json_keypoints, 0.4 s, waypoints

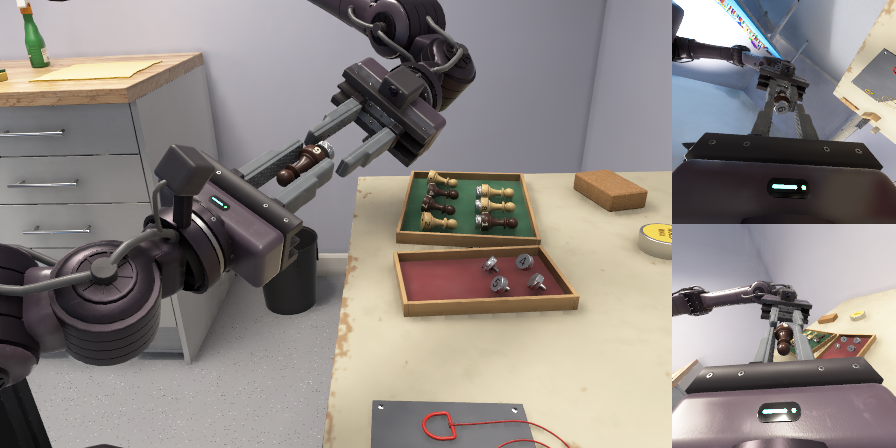R 445 286 193, -13 98 18, 90 19 -38, 26. L 443 323 197, 14 -98 -16, 80 21 -57, 31. Camera 803 -10 350, -67 61 -43, 69 72 -5
{"right": {"points": [460.6, 169.1, 171.5, 424.2, 281.9, 201.4, 465.5, 290.6, 183.9]}, "left": {"points": [426.6, 440.1, 215.9, 463.3, 328.0, 182.3, 423.0, 317.6, 211.2]}}

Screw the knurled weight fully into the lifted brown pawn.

{"right": {"points": [460.9, 169.6, 171.9, 435.5, 286.3, 187.2, 452.8, 287.0, 197.3]}, "left": {"points": [426.9, 440.3, 215.6, 443.1, 327.0, 171.5, 442.8, 318.8, 221.5]}}
